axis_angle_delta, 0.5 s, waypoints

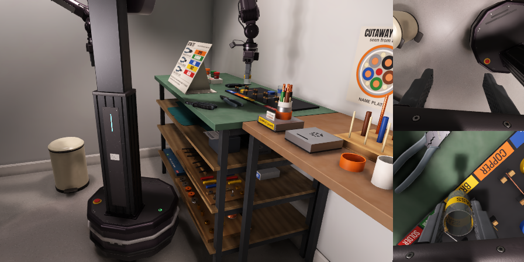R 124 -596 976, 0 0 -100, 99 -11 0, 34. L 229 278 983, 0 0 -100, -50 -87 0, 66. Base. Camera -1255 -598 1187, 92 17 -35, 19 -98 2

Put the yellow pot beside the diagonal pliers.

right position: -5.3 19.4 -0.9; rotation: 0.03 0.03 1.00 6.4; gripper: 3.1
left position: 0.0 0.1 0.0; rotation: -0.26 0.96 -0.11 0.1
base: 0.0 0.0 0.0
